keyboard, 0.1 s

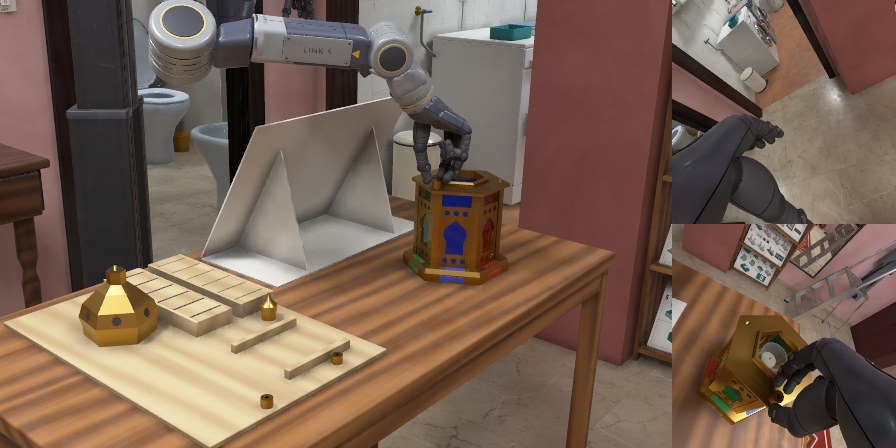R 167 370 1316, -1 100 -2, 86 2 51, 17, tips 15 30 125, 23 63 125, 6 62 125, -10 40 65, -21 39 59. L -96 198 2167, 0 100 0, -48 0 -88, 96, tips 15 12 123, 21 -106 124, 4 -106 125, -13 -107 122, -28 -104 102. Base. Camera 553, 0 33 94, 100 -1 0

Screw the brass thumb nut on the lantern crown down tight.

R> r1 q11
